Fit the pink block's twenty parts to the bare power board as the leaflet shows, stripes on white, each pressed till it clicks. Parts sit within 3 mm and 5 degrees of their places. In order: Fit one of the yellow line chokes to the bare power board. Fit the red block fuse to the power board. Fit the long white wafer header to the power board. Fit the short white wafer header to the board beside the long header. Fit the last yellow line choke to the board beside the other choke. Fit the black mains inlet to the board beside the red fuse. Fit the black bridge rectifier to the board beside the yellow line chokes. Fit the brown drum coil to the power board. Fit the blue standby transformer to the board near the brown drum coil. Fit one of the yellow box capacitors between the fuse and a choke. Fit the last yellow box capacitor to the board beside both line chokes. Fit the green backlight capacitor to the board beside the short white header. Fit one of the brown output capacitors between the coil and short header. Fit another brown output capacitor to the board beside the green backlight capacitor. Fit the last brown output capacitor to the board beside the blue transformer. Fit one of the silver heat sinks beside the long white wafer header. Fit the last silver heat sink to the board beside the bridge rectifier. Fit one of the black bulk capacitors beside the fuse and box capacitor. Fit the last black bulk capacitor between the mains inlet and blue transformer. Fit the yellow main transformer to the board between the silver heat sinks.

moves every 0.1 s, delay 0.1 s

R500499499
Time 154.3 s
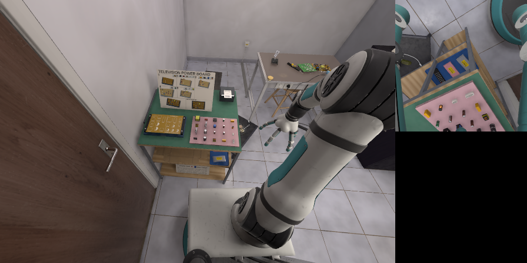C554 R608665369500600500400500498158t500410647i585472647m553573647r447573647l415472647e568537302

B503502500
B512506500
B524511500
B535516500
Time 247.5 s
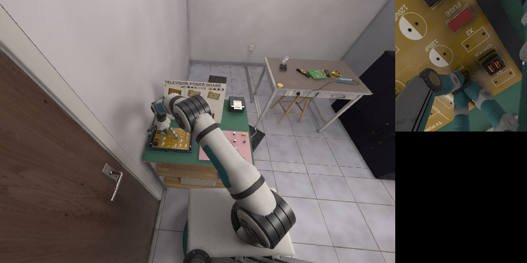C554 R444710403493600504510497599002t500492646i595469643m506507647r495508646l409470645e499587335

hold
hold
R501502499
R501504499
R501506499
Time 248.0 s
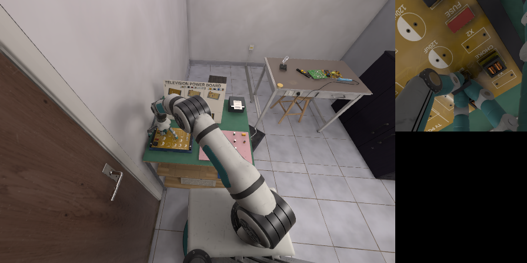C554 R444710404494600504510497599001t500492646i595469643m506507646r495508646l409470645e498588335

R501508499
hold
R502508498
hold
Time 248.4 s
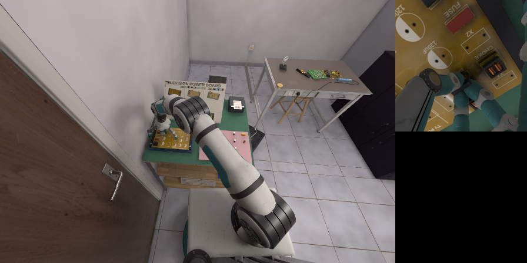C554 R444711404494600504510497599001t500492646i595469643m506507646r495508646l409470645e498589336

Rt500528477m483478479
R502507498
R502503498
R502499498t500522484m487483486r512483486
Rt500508496m495494496r504494496
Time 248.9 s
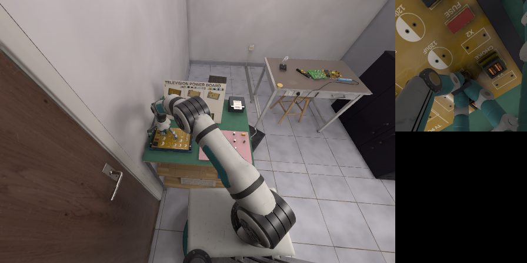C554 R444710404494600504510497599001t500492646i595469643m506507646r495508646l409470645e498588335

R502499499t500499500m500500499r500499500
Rm500500499r500500499
Rt500500499m500500499r500500499
Rt500500499r499500499
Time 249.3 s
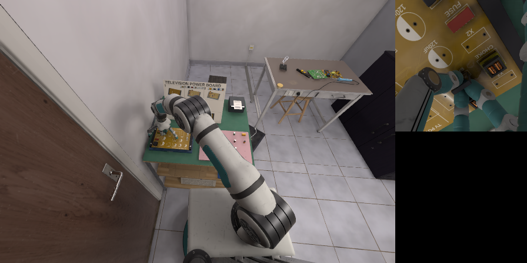C554 R444710403494600503510497599006t500490646i595469643m508509647r494509647l409470645e499588335

R501499498t500498499m501501499r499501499
Rm501501500r499501500
Rm501501500r499501500
Rl499500500
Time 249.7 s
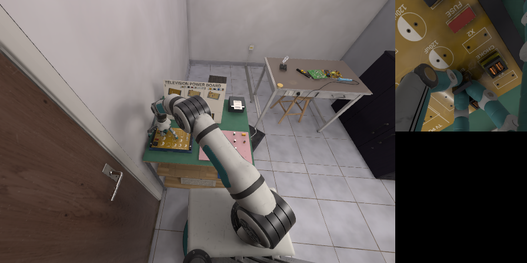C554 R444710403494600503510497599010t500488645i595469643m508510646r493511647l409470645e498588335

R501498499
R501496499
R501492499l501500500
R501486499
R502481499
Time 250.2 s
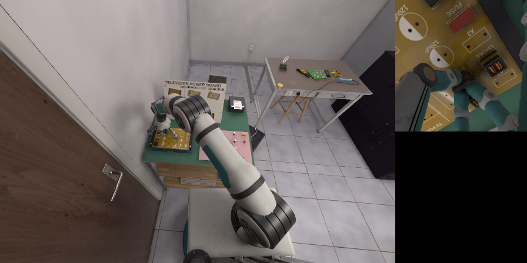C554 R444708403494600503510497599010t500488645i595469643m509511647r492511647l409470645e499585334

R506477499500499500500t500500501i505498497l493498496
R511474499500498500500t500499501i509497493l487496492
R511479498m500501500l484495489
R507487498t500499500i510497491l486496490
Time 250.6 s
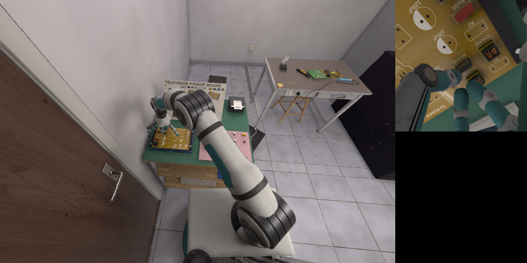C554 R447699403494600503508497600011t500487646i601467639m509511647r492511647l401467640e502578333

R503494499i511496490l490497492
Rt500499500l494498495
hold
Rl498499498
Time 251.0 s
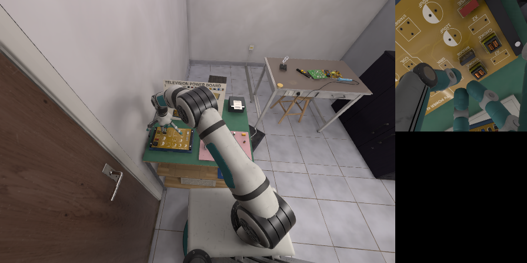C554 R448697403494600503508497600012t500486646i607465634m509511647r492511647l389464631e502577332

Rt500499501i504499497r499501500
Rt500489504i500501500m506509504r493509504l503501502
Rt500465508i492503506m520529508r479529508l512504509
Rt500448505i482506511m535548504r465548504l520507514
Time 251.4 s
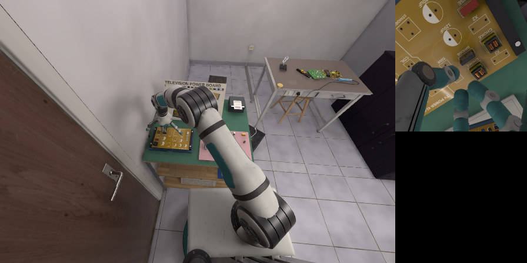C554 R448697403494600503508497600036t500473651i606466635m515521651r485521651l392465633e502577332

Rt500440497i480506511m537551496r463551496l522507513
Rt500457492m527536492r473537492
Rt500476493m514519493r486519493l509503504
Ri497501502
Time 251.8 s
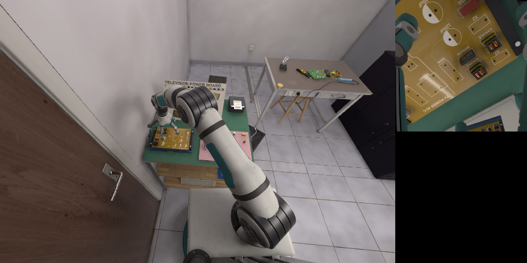C554 R448697403494600503508497600158t500413647i587472646m551570648r449570648l413471646e502577332

hold
hold
R509499498500499500500t500508500i497501500m498498500r501498500l503501500
R518499497500498500500t500513500i494502500m496495500r504495500l506502500
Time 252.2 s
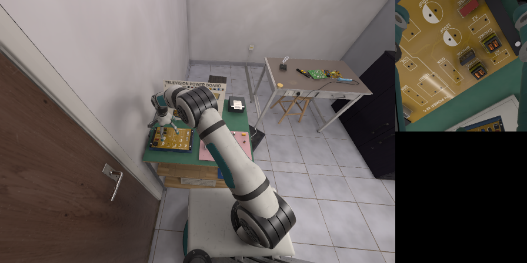C554 R449697403494600503508497600158t500412647i585472647m552572647r448572647l415472646e503576332

R525499497500497500500t500512500i491503500m495493500r505493500l509503500
R529500496500497499500t500508500i490503500m494492500r506492500l510503500
R531500496500497499500t500505500i490503500m494492500r506492500l510503500
R530500496500497500500t500504500i490503500m494492500r506491500l510503500
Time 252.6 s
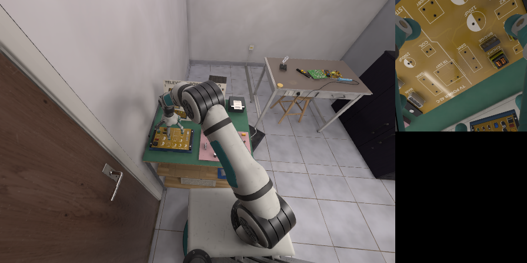C554 R461697402494600503503497600136t500425647i573476647m545562647r455562647l427476647e508571332

R530499496500497500500t500504500i490503500m494491500r507491500l510504500
R530499496500496499500t500505500i490504500m493491500r507491500l510504500
R530499496499496499500t500506500i490504500m493491500r507491500l511504500
R530500496499497499500t500507500i490504500m493491500r507491500l511503500
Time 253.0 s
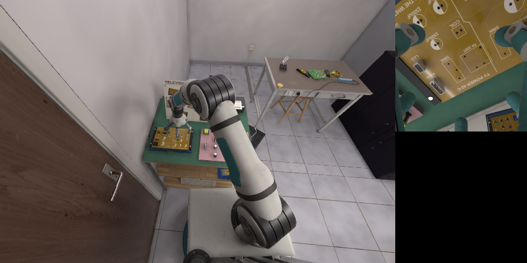C554 R474697400495600502498498600114t500431647i561480647m537552647r463552647l439480647e514566333

R530500496500497500500t500507500i489503500m493491500r507490500l511503500
R530500495500497500500t500508500i489503500m493491500r507490500l511504500
R530499496500497499500t500509500i489503500m493491500r507490500l511504500
R530500496500497499500t500509500i489504500m493490500r507490500l511504500
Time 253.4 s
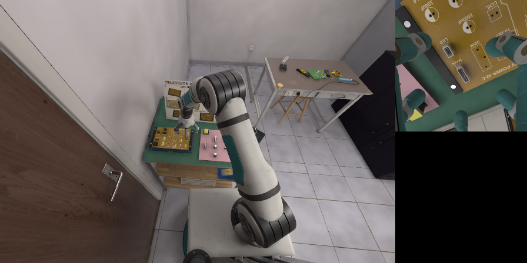C554 R487698399495600502493498600090t500441647i549484647m529541647r471540647l452485647e520563333

R530500496500497499500t500509500i489504500m493490500r507490500l511504500
R531500496500497499500t500509500i489504500m493490500r507491500l512504500
R530500496500497500500t500510500i489504500m493490500r507491500l512504500
R530500496500497500500t500511500i488504500m493490500r507491500l512503500
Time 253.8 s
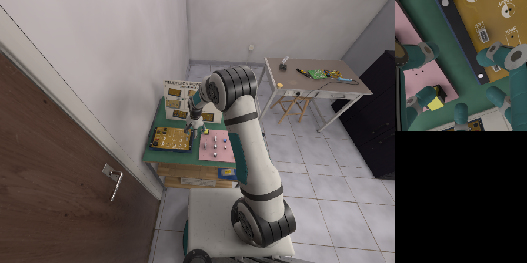C554 R499698398496600501488498599063t500453647i536489647m521529647r479529647l466489647e526560333

R530500496500496499500t500511500i488504500m493490500r507490500l511503500
R530500496500496499500t500511500i488503500m493490500r507490500l511503500
R530499496500497499500t500511499i489503499m493490499r507490499l511504499
R530499496500497499500t500511499i493502499m496494499r503495499l506502499
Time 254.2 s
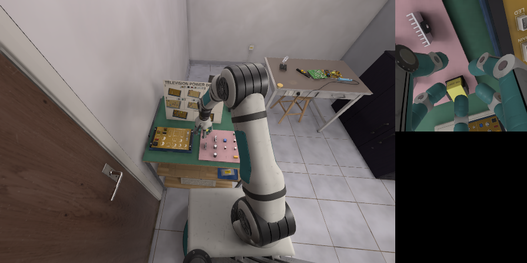C554 R512699397497600501483498599035t500467647i522493647m513518647r487518647l478493647e532558333

R530500495499497500500t500511499i494502499m497496499r503496499l505502499
R530500496500497500500t500511500r501498500l503501500
R531500496500497499500t500503499i496501498m497496498r502496498l504501498
R530500496500497499500t500509495i482506490m489485490r511485490l518506490
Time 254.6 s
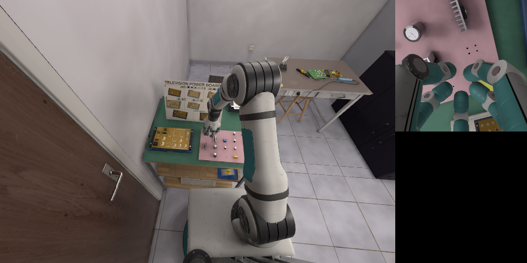C554 R525699395497600501478499598021t500479646i516494646m510514646r490514646l484495646e538556333

R530500496500497499500t500501501i500500501m500500501r500500501l500500501
R530500496500497499500t500501502i504499503m503504503l496499503
R530500496500497499500t500499503r497505503
R530500496500496500500t500505497i494503496m496495496r504495496l506502496
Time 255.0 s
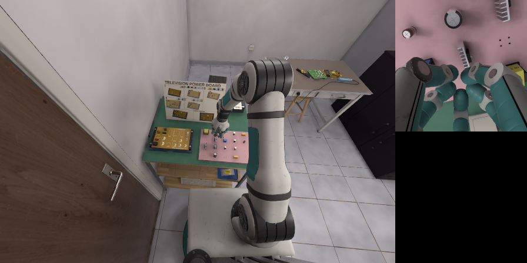C554 R538700394498600501474499596018t500481647i515495646m509513646r491513647l485495646e544555333

R530500496500496500500t500502500i501500500m501501500r499501500l499500500
R530500496500497499500
R530500496500497499500
R530500496500497499500r499502501
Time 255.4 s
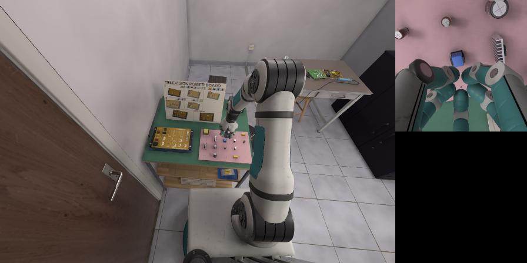C554 R551700393498600500468499595017t500483646i515495646m510513646r490513646l485495646e550555332

R530500496500497499500
R530500496500497499500
R530500496500497499500
R530501496500497500500
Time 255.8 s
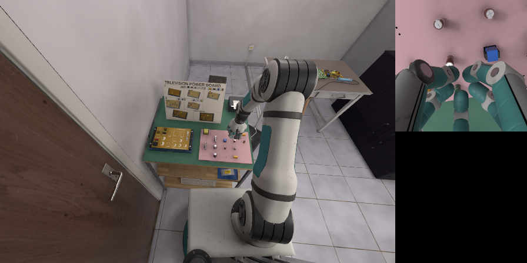C554 R564700392499600500464499593018t500483647i516495646m510514646r490514646l484495646e557555332

R530502496500497500500
R529503496500497499500
R528507496500496499500
R525511496500496499500
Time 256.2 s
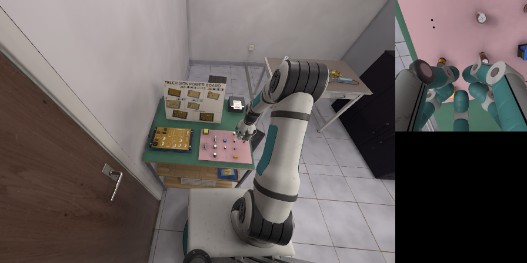C554 R576702390499600500459500591018t500483647i516495646m510514646r490514646l484495646e563557333

R517513497
R508512498500499499500
R503507499
hold
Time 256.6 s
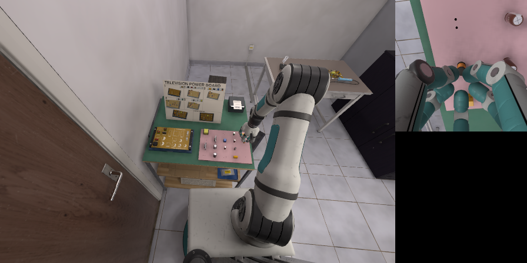C554 R581708390500600500457500590018t500483647i516495646m510514646r490514646l484495646e566560335

hold
hold
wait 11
R499500499
hold
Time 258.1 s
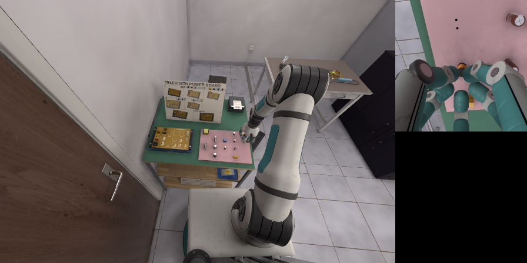C554 R581708390500600500457500590018t500483647i516495646m510514646r490514646l484495646e566560335

hold
hold
R501508499501499501500
R500516499
R500517499
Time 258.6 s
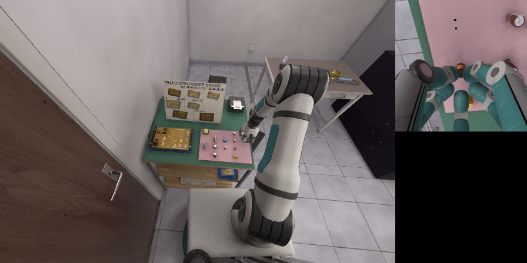C554 R581710390500600500456500590018t500483647i516495646m510514646r490514646l484495646e567563337

R500513499
R500507499
hold
hold
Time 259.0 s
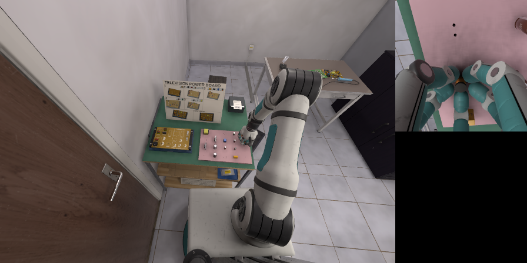C554 R581715390500600500456499590018t500483647i516495646m510514646r490514646l484495646e567565338

Rt500502500i499500500m499499500r501499500l501500500
Rt500505500i496501500m497497500r503496500l504501500
hold
Rt500505500i496501500m497496500r503496500l504501500
Rt500501500i495502500m497496500r500499500l504501500
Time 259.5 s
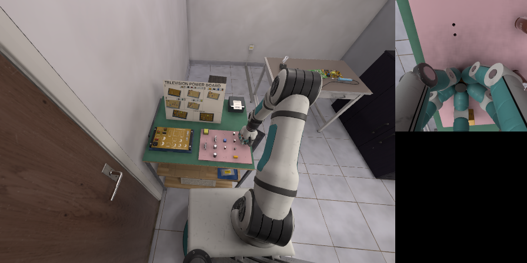C554 R581715390500600501456499590011t500487647i513496647m508512647r492511647l487496646e567565338

Ri497501500m500499500l499500500
R501500499t500512493i485505490m491487490r510486489l515505490
Rt500523485i472509477m483476477r519474477l529509477
R500499499t500522485i472509477m483476477r519475477l529509477
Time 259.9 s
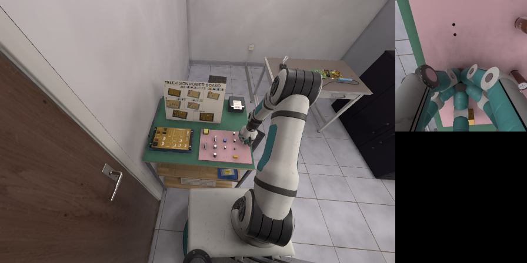C554 R581715390500600500456499590008t500488646i510496646m507510646r493510646l488496646e567565338

R500495499l528509478
R500490499m484477479r518476478
R500482500
R498476499
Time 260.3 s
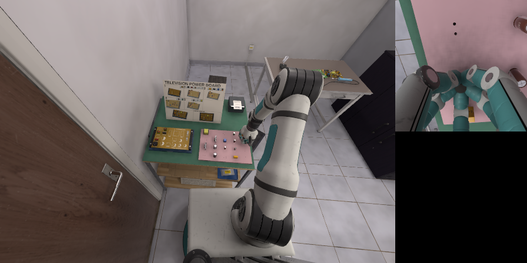C554 R581712390500600501456499590006t500489646i510496646m506509646r493510646l489497646e567562336

R487471499
R474470500
R460479500
R451490500t500522485i472510476m482476477r519474476l529509477
